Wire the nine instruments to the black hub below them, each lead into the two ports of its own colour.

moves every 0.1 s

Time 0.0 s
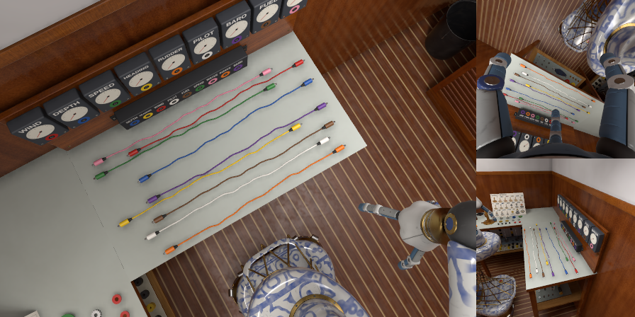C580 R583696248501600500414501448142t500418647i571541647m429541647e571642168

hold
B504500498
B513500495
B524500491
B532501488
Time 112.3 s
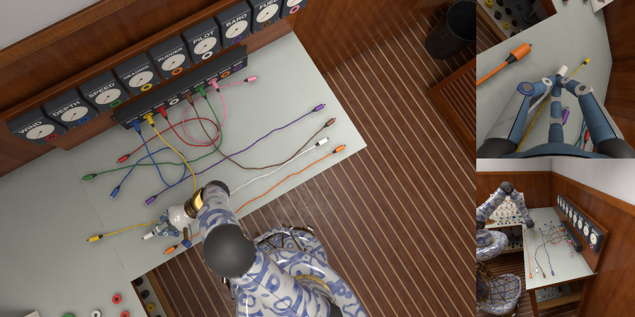C580 R437782245428557461434459563000t500493648i504503647m493505648e493671238

Ri490493494m513491492
R501499503500502501500t500512494i489493493m515490491
R501497507499504503500t500513493i488492492m516489490
R501494514498507505500t500514493i487491491m517489489
R501491521497510507500t500513493i488492492m515490490
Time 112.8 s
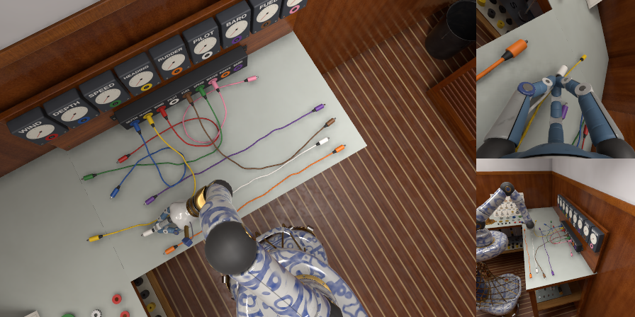C580 R437780248424554465439458567000t500493648i504503647m493506649e494671239

R502489526497513509500t500510495i491494494m512492493
R503488530497515510500i492494495m511492493
R503488532497516510500e508504512
R503488532497516510500m512492493
R505489532498517510500i491494494
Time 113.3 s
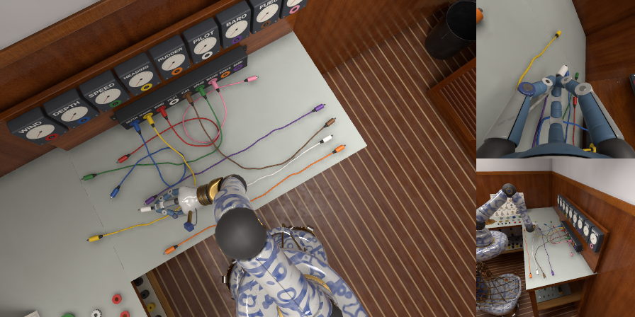C580 R438774264409539484466454582000t500493648i504503647m493506649e499673246

R507490533499517509500i492494495m511492493
R510492535500518508500m512492493
R512494535500518507500t500509495m511492493
R514495536501518506500t500510495
R514495536501519505500t500511495i491493494m513491492
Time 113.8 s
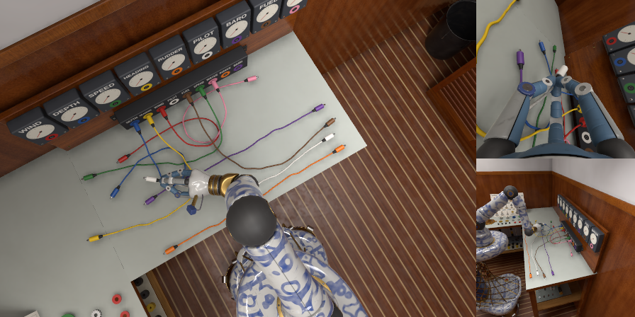C580 R443770283404526513499452588000t500493648i504503647m493506649e504675252

R514495537501519503500t500512494i489493493m514490491e503501503
R514495537500519501500t500513493i488492492m516490490e502499500
R514495538500519500500t500514493i487491491m517489489e502496498
R514495538499520499500t500515492i485490490m518488488
R514498537499519497500t500511494i490493493m514490491
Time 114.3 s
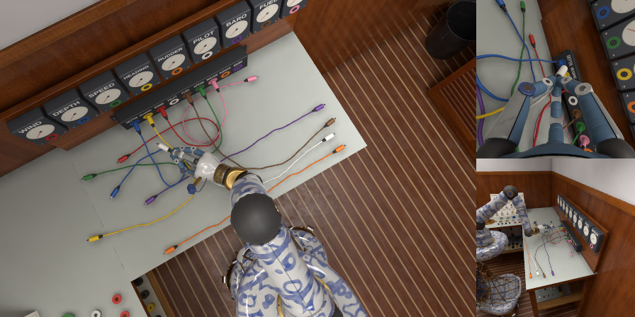C580 R451767304414524544529452583000t500494648i504503647m493506649e506674252

R513502535498519496500t500509495i492494495m511492493
R511508533496519495500
R509512531495519494500t500510495m512491493
R505514528495518494500t500512494i490493493m513491491
R501513525494517494500i489492493m515490491
